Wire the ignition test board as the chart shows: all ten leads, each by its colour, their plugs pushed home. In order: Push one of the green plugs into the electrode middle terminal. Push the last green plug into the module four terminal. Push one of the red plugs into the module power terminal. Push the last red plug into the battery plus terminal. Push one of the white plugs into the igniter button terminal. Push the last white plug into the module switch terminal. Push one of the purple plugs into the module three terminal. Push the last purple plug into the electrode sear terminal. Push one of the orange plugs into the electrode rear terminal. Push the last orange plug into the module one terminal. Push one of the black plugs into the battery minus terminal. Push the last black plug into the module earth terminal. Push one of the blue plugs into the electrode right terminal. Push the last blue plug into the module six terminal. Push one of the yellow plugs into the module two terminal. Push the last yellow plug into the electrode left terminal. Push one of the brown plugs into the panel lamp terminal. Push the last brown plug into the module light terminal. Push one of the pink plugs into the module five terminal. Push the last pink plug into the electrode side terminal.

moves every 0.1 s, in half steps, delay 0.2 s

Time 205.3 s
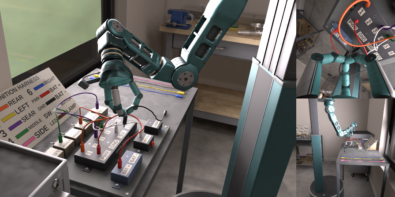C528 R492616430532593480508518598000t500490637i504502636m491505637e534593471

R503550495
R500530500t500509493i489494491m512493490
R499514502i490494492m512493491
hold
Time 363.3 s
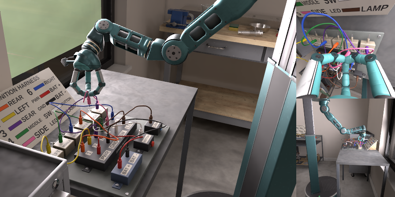C528 R456626481506593464577519560000t500490637i504503636m491505637e531581496

R500506500
hold
hold
hold
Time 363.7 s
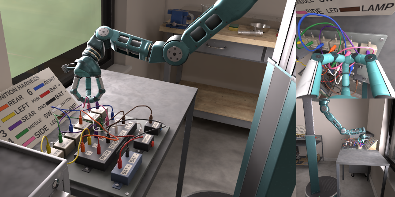C528 R456629480505593463577520560000t500490638i504502636m491505637e531582496

R500500500494500499500
R500502500487500498500
R501502503484500497500
R501502503486500498500
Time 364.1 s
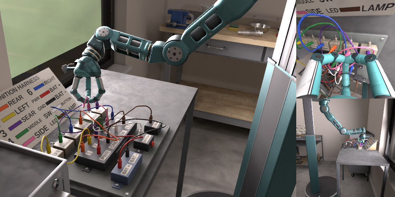C528 R456629480506591459577522560000t500490638i504502636m491505637e530581497

R500504500
R501508498496500500500
R502508496
R504508497500500500500
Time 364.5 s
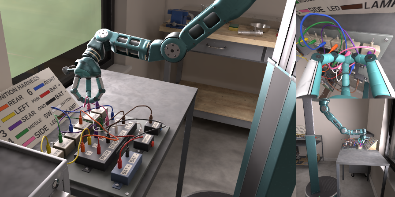C528 R456630480507588454578525558000t500490638i504502636m491505637e529580498

R501510498
R500512500
R500514500t500511492i488493490m512493490
R500516500t500512491i487492488m514492488
